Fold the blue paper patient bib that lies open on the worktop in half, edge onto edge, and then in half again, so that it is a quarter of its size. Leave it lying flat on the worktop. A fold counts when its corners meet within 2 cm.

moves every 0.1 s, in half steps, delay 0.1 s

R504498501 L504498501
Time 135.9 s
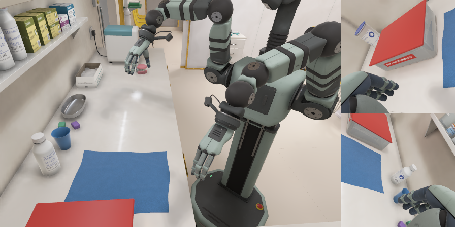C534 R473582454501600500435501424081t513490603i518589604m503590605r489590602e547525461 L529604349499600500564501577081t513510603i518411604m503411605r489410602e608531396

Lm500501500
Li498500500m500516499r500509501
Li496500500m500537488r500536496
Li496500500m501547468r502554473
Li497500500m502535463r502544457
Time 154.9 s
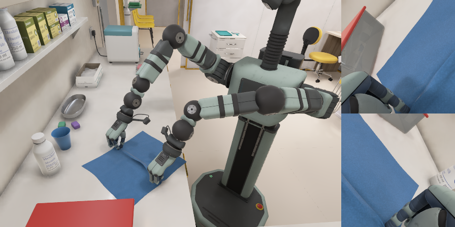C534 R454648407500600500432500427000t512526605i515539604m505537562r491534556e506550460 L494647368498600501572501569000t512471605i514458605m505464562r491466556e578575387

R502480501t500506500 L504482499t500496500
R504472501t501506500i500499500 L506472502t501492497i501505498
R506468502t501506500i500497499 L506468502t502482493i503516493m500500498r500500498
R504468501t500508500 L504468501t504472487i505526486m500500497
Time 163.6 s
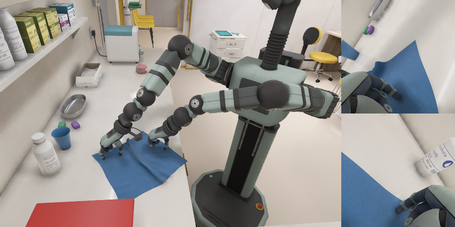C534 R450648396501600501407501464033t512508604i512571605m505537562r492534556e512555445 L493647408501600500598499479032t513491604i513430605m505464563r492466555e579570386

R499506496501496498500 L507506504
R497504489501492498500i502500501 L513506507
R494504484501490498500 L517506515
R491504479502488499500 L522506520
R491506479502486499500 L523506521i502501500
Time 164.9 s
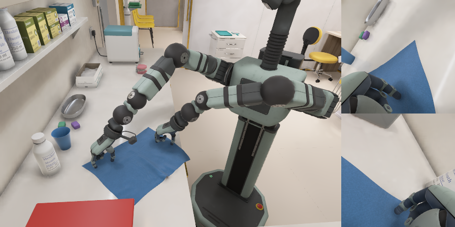C534 R444648386501600500415501447032t512508604i513569606m505537562r492534556e509562443 L500647416500600500598500480033t513492604i513428606m505464563r492466555e581567385

L506506502
R504504501t500499500i500505499 L506502502t500503500i501503500
R504496501t500497500i500508499 L507488498i501502500
R504486501 L508470494499494498500i501501500
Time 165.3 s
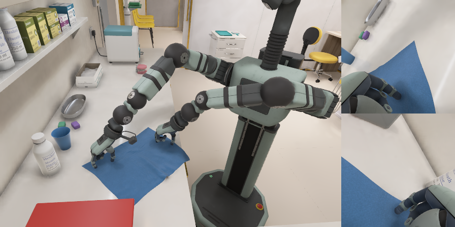C534 R444648386501600500415501447033t512508604i513570605m505537562r492534556e509562443 L500647416501600500598499479033t513492604i513429605m505464563r492466555e581567385

R503474503502498501500 L512460476500482500500i500498500
R508466508500496500500i500498500 L518462461500470500500i499497500
R514468518500494500500i500497501 L521472445500462500500i499497500
R518476527500492500500i500497501 L518482439500460500500
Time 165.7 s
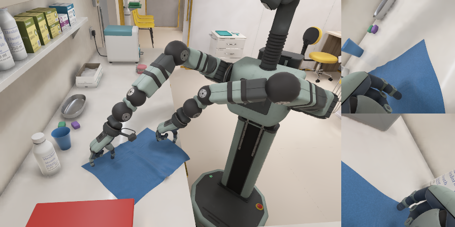C534 R445644387502600501416502446039t512505604i513577605m505537562r492534556e510559444 L502641411502600500600498491036t513494604i513428606m505464563r492466555e584562384

R519484536500490500500 L515492436500460500500
R521490539500488500500i500499500 L510494432500462500500
R524492542500486500500 L507496434500462500500
R526494544500486500500 L502496436500462500500
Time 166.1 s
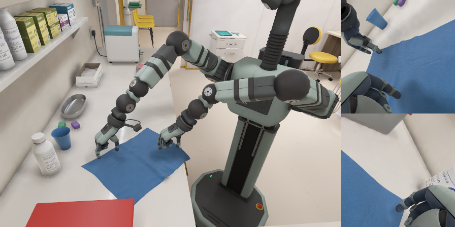C534 R448641393502600501420502440038t512505604i513574605m505537562r492534556e511552450 L504639398501600501598498519037t513494604i513427606m505464563r492466555e587560381

R528496545500486500500 L496498439500460500500
R526500542500486500500 L491504440500462500500
R522506541502488501500 L487508439500462500500
R519510536500490500500 L483514440500462500500
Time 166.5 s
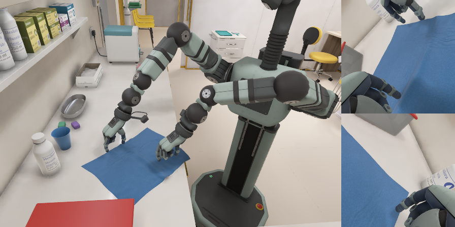C534 R453640402501600501426502432037t512505604i513574605m505537562r492534556e511546458 L503639385501600502589498546037t513494604i513427606m505464563r492466555e586561381

R519510530500490500500 L480516443500464500500
R516510525500492500500 L480516451499470502500
R512506516 L489510472499482502500
L499502489
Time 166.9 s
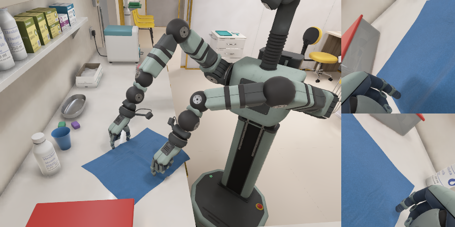C534 R457643409501600501431502427037t512505604i513574605m505537562r492534556e510545462 L499642373501600502575498566037t513494604i513427606m505464563r492466555e581567385

hold
hold
R498508499500494500500 L504508501498496501500
R496518499499492502500 L504520501498494501500
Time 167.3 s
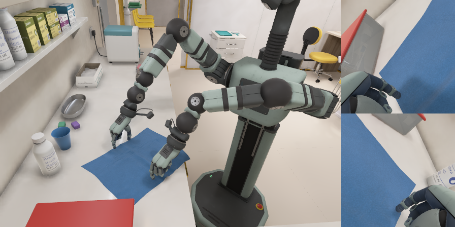C534 R457643409501600501432502427037t512505604i513574605m505537562r492534556e510544463 L498642372500600502573499568037t513494604i513427606m505464563r492466555e580568386

R496522499499494502500 L501524502
R501518498 L504520501
R504514499 L504514499
R506510500 L504510499
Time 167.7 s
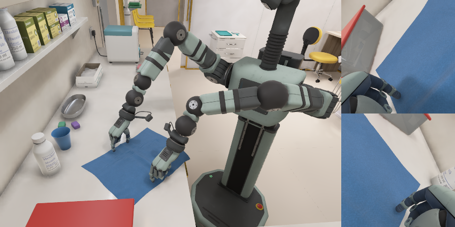C534 R456647409501600501435501424037t512505604i513574605m505537562r492534556e508547462 L498647372500600501571499570037t513494604i513427605m505464563r492466555e579571386

R504506501 L504508501
hold
Rt501499500
hold
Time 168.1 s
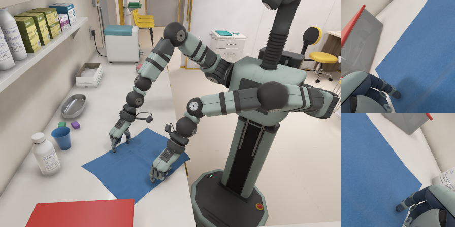C534 R456648409500600501435501424037t512506604i513574605m505537562r492534556e507548461 L498647372499600500571501570037t513494604i513427605m505464563r492466555e579571386

Rt501502500i500498500 Lt500497501i500501500
R501504498502500499500t501505500i500495500 Lt500494500i500505500
Rt501506500 L501506498
R499504498i500494500 L499506496i500505500
R499506498t500505500i500494500 L501506498t500495500i500505500
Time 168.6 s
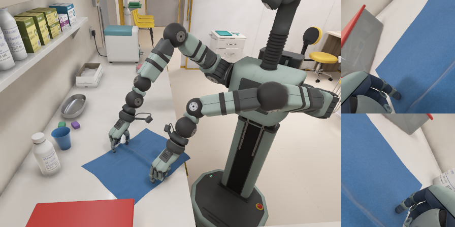C534 R456648408500600501435501424032t513509604i512571605m505537562r492534556e507549461 L497647371499600501571501570031t513490604i513430605m505464563r492466555e579572386

R499506498i500494500 L501506498t500500501i500501500
R501506498t501509500i501490500m500500499r500500499 L501506498t501489499i501512499m500500499r500500499
Rt501520497i502480497m500500497r500500497 Lt501478496i502522496m500500497r500500497
Rt502528493i503472493 Lt502470492i503529492
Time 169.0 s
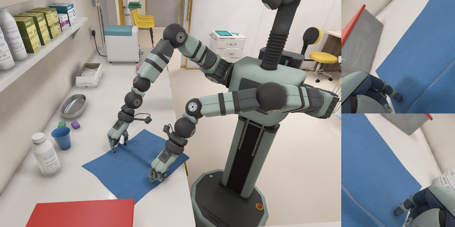C534 R455648407500600501435501424022t513516604i513564605m505537562r492534555e507549460 L497647370499600501571500570022t513485604i513437605m505464562r492466555e578572387

Rt501520495i502480495m500500497 Lt501480494i502519494m500500497
R503502503t501507499i501494499m500500497r500500498 Lt500494499i500505500m500500497r500500498
Rt500500501i500501501r500500498 Lt500500501i500499502r500500498
Rt500498501i500502501m500500497r500500498 Lt499503502i499496502m500500497r500500498
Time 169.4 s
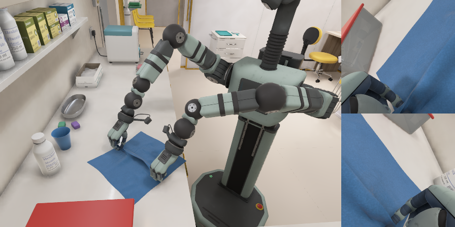C534 R455649408501600502435502424000t514533601i514546602m505537557r492534552e507549460 L497648371499600501571500570000t514467601i514455601m505464558r492466552e578573387

Rt499497502i499503502r500500498 Li499496502r500500498
Rt499496502i499503502r500500498 Lt500504502i499496502m500500498r500499498
Rt499495502i499504502r500501499 Lt500504502i499496502m500499499r500499499
Rt499497501m500500502r500501500 Lt500504502i499496502m500499501r500499501
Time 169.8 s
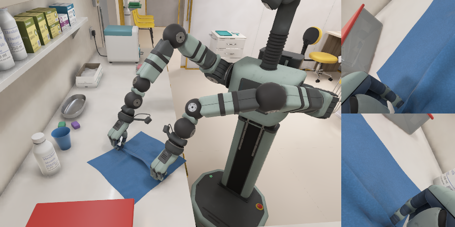C534 R455648408501600502435502424000t513531603i514547603m506537555r492534550e507549460 L497648371499600501571500570000t513469602i514453603m505464555r492466549e578573387

Rt500497501m500500503r500500502 Lm500500502r500500502
Rm500500503 Lm500500503r500500502
Rt500499501i500502501m500500503r500499503 Lt500501501i500499501m500500503r500501502
Rt501507498i501494498m500500501r500500501 Lt500492498i501507498
R501504502500500500500t502516494i503485494m500500499r500500499 Lt502483493i503516493m500500499r500500499
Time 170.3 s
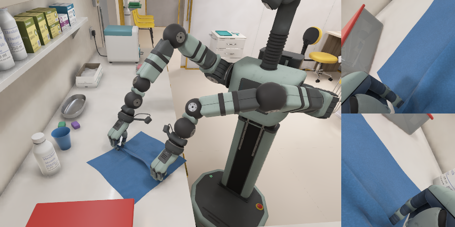C534 R455648408501600502435502424000t513530603i514548604m506536559r492534552e507549460 L497647371499600501571500570000t513470604i514452604m505463558r492466552e578572387

Rt503523489i504478489m500500497r500500498 Lt502476489i504522489m500500497
R502502501t502521490r500500498 Lr500500498
Rm500500497r500500498 Lt502479490m500500497r500500498
Rr500500498 L502502501t502478489i503520489r500500498
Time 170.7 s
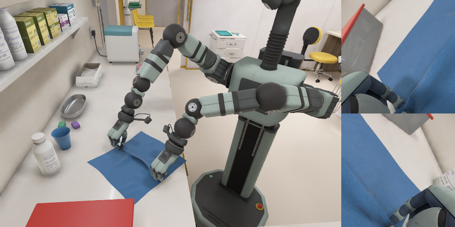C534 R455648408501600501435501424000t513533603i515545603m506537556r492534550e507549460 L497647371499600501571500570000t514467603i515455603m505463556r492466550e578573387

R501500502t503522489i504479489m500500498r500501498 Lm500500498r500499498
Rm500501498r500501498 Lm500499498
L504500501i503521489r500499499
R504500501r500501499 Lr500499499
hold
R504498501 L504500501t502477489
R504494501t503523489 L504494501
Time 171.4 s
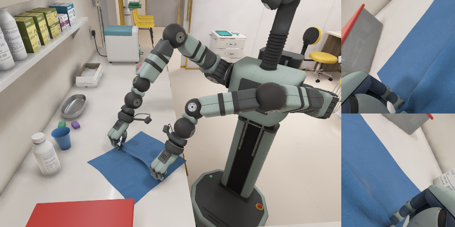C534 R455648408501600501435502424000t513533603i514545604m506538553r492536547e507549460 L497647370499600501571500570000t514467603i515455604m506462553r492464547e578572387

R502488501 L504490501
R502480501 L504480501i504522488e501500498
R502472501i504478488 L504474501
R504468501 L504470499t502476488
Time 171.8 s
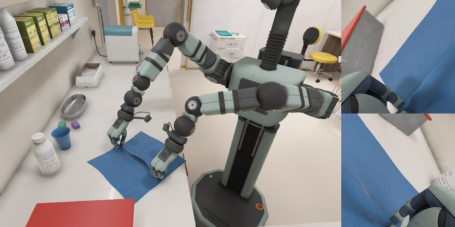C534 R455646408501600502435502424000t513533603i514545604m506538553r492536547e508548461 L497645371500600501571500570000t513467603i514455604m506462553r492464547e579572387

R504468501 L504470501
R502478501i504478488 L504478501
hold
hold
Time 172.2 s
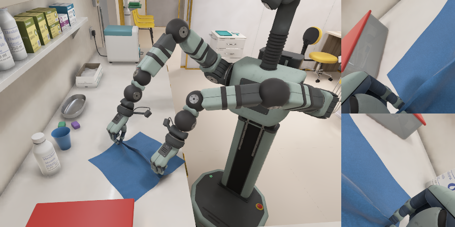C534 R455641408501600502435502424000t513533603i514545604m506538553r492536547e510545462 L497640371499600501571500570000t513467603i514455604m506462553r492464547e579569387

Rt503523489
hold
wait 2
R504506501 L504508501
R504516501t502517492i503483492m500500501r500500501 L504518501t502482492i503516492m500500501r500500501
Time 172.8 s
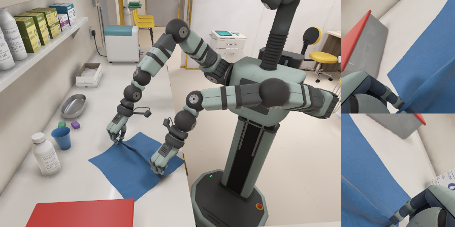C534 R455641408501600502435502424000t513534603i514546604m506538553r492536547e510545462 L497640371500600501571500570000t513467603i514455604m506462553r492464547e579569387

R504518501t501498499i500502499m500500503r500499504 L502520501t500502499i500497499m500499503r500501504
R502514501t500479502i499520502m500499507r500499504 L502514499t500521502i499479502m500501507r500500505
R502508499t500474501i498525501m500499504r500498506 L504508501t499526501i498474501m500501505r500502506
Rt500477501i499522501r500499505 Lr500502505
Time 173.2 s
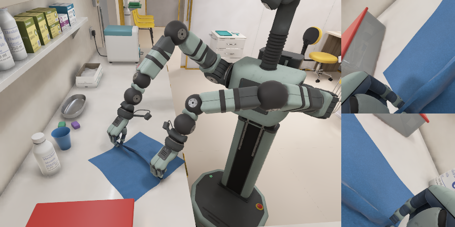C534 R455645408501600502435502424001t513530603i514550604m506537556r492535550e509547462 L497644370500600501571500570002t513470603i514450604m506462556r492465551e579571387

R504496501t500489500i500510500m499500504 L504496501m500500504
R504488501i500503500r500500502 L504488501t500504500i500497500
R502476501m500500503 L505466503500504500500
R501466498500502500500 L510450511500512500500
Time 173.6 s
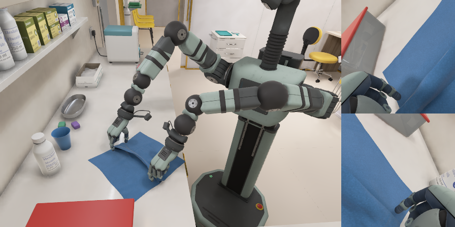C534 R455644408501600502435502424033t513508604i513571605m505536561r492534555e509546462 L497644371500600501571500570033t512492604i512429605m506463562r492467555e579571387

R500464485500508500500 L517458531500522500500
R498470470500514500500 L523478554500534500500
R493482455500520500500 L522492564500540500500
R492492446500522500500 L520496565500540500500
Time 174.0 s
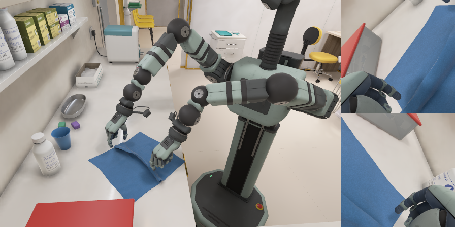C534 R454638405501600501431502428034t513508605i513571605m505536562r492534556e511544460 L499636377500600501581499559034t512492604i513429605m506463562r492467555e583563384

R493498442500524500500 L514500566500540500500
R498500444500526500500 L509498560500540500500
R507506450498526501500 L500498554500540500500
R514512456498524501500 L492500547500540500500
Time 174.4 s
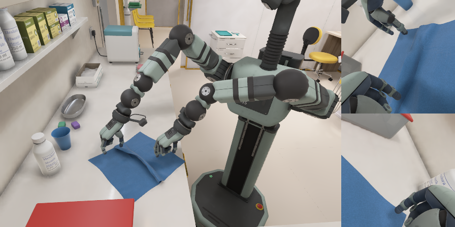C534 R452637393502600502419502441034t513508605i513571605m505536562r492534556e514548450 L502636390500600500594500533034t512492604i513429605m506463562r492467555e587559382

R517522465500520500500 L483508541500540500500
R515530473500514500500 L477516539500540500500
R510530486500508500500 L473524538500538500500e476538506
R508526494500504500500 L474530536500536500500
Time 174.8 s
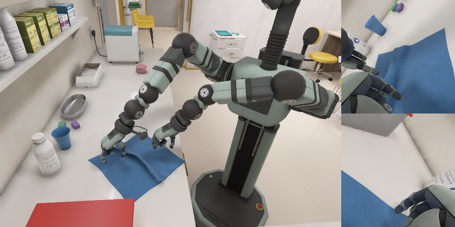C534 R455642385502600501412502453034t513508605i513571605m505536562r492534556e516554442 L498638399501600500600499505034t512492604i513429605m506463562r492467555e585561383

R504522499 L483534525502524501500
R504518501 L495534511500512500500
R504514501 L501530502
R504512501 L502524501
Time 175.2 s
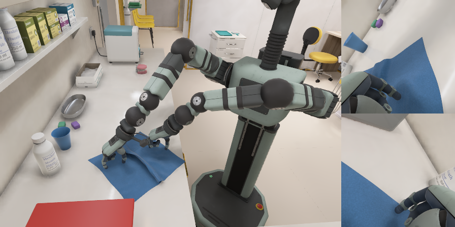C534 R455647385502600501411502455034t513508605i513571605m505536562r492534556e516557440 L494645404501600500599499486034t512492604i513429605m506463562r492467555e581568385

L504514501
hold
Ri500499500
L502506499i501501501
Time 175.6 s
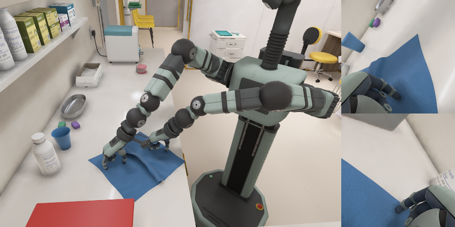C534 R455648385501600500411501455034t513508605i513571605m505536562r492534556e515557440 L494647405500600500599500486034t512492604i512429605m506463562r492467555e580570385

R502506501t500498500i500502500 L504506501t500501500i501499501
R501506498t499497500i500503500 L509506504t500502500i501497501
R499506496t500497500 L514506510t500502500i500496500
R496506493500498500500i500504500 L519506515i501497500
R494506490500496500500 L523506521
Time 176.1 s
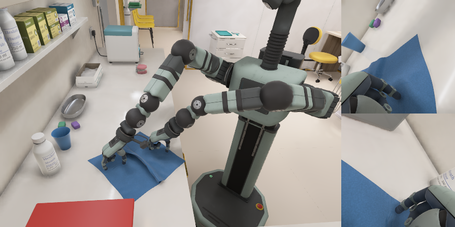C534 R455648384501600500411501455036t512505605i512571605m505536562r492534556e515558439 L495647405500600500599500486037t512494604i512426606m506463562r492467555e580570384

R493506488i501504500 L527506522
R493506488502496499500i501504500 L529506522t500501500
R493506486 L527506522t500499500i501501500
R495506486500496500500 L525506521t501494500i501506501m500501499r500499499
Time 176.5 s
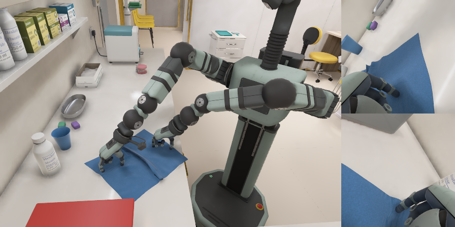C534 R453648381501600500412501453038t512504604i513573605m505536562r492534556e514560438 L499647409500600500599500486039t512494604i512423605m506463562r492467555e582567383

R497506489i501503500 L522506518501500498500t501489500i501512501m500500497r500500498
R498504493501498498500t501501500 L519504513t502487499i501515500r500500497
R501496498i500500501 L513492507t501491500i501512500m500500497
R502488501t501506500i500494500m500500499r500500499 L509478498501496496500i501507499m500500497r500500498
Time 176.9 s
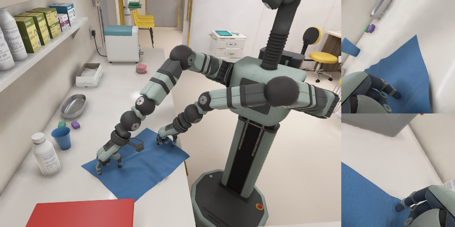C534 R452648379501600500412501452039t512504604i513574605m505536562r492534556e514563437 L502647413500600500599500486027t513485604i512429606m506463560r492466554e583566383

R503474505500498500500t500501500i500499500m500500501r500499500 L508464484501486498500t500497499i500505499r500500498
R503464513500496500500r500499500 L513460466500474500500t499508500i499496500m500500504r500500503
R503466528500492500500m500500501r500500501 L517468453500466500500t499513500i499491500
R502476540502488501500r500501500 L514480446500462500500t500514501i500490501
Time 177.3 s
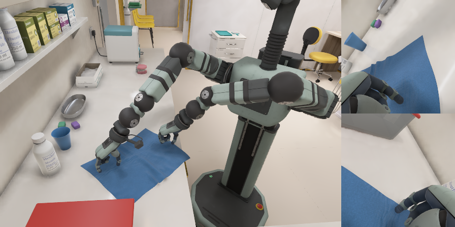C534 R451644380502600501413502450035t513506604i513572606m505536563r492533555e514559439 L504642410501600500600499496019t513481604i513437605m506463558r492467552e585561383

R499484549502484501500 L508488438500462500500e507502487
R500490554500482500500 L505494435500462500500i500497500
R505492559500482500500 L501496434501462498500
R511494561500484500500 L498496435501462498500
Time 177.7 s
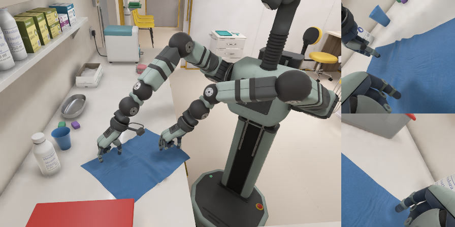C534 R451641389502600501419502442037t513505604i513573605m505536563r492534555e513552447 L505639397501600501597499523037t513495605i513427606m506463562r492466555e588560380

R516498558500484500500 L493498440500464500500
R517504554500484500500 L489504441500462500500
R518508548500486500500 L483510440500462500500
R518510542500490500500 L479516441500464500500
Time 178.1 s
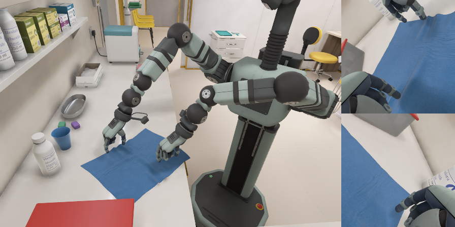C534 R454641401501600501426502432037t513505604i513573605m505536563r492534555e511547456 L503639384501600502588498548038t513495605i512426605m506463562r492466555e586562381

R517512536500492500500 L477518444500468500500
R519510530500492500500 L479516453499472502500
R513506520 L489510472499484502500
L498502491
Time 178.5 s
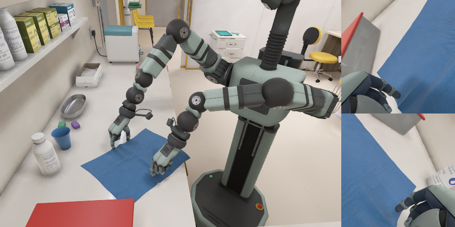C534 R457643409501600501431502427037t513505604i513573605m505536563r492534555e510545462 L498642372501600503574498568038t513495605i512426605m506463562r492466555e580568385

hold
L504498501500500500500
hold
hold
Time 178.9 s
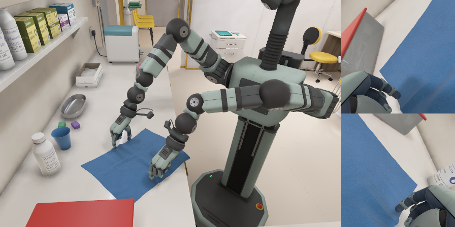C534 R457644410501600501432502427037t513505604i513573605m505536563r492534555e510544462 L498643371500600503572498569038t513495605i512426605m506463562r492466555e580569386

R495506497502494501500 L501508502498496499500
R490512491502490501500 L501516504498492499500
R491518494 L499518504
R499518498 L500516500
